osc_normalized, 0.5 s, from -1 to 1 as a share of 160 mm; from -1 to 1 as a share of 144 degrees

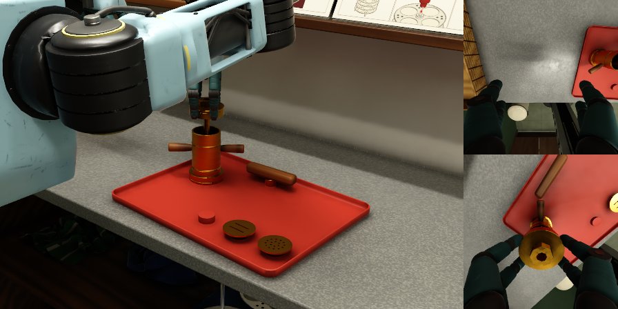R 528 19 155, 0 0 -100, -80 -60 -1, 52, tips 20 -33 130, 19 35 131, -19 32 131, -19 -30 131. L 489 250 234, 0 0 -100, 0 -100 0, 112, tips 19 66 131, 19 -66 131, -19 -66 131, -19 66 131. Camera -294 -685 502, 73 57 -38, 62 -79 2

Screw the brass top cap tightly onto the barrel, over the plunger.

[-0.001, -0.003, -0.032, 0.000, 0.000, 0.000, 0.34, 0.000, 0.000, 0.000, 0.000, 0.000, 0.000, 0.000, 0.000, 0.000, 0.000, 0.000, 0.000, 0.000, 0.000, 0.000, 0.000, 0.000, 0.000, -1.00, 0.000, 0.000, 0.000, 0.000, 0.000, 0.000, 0.000, 0.000, 0.000, 0.000, 0.000, 0.000]
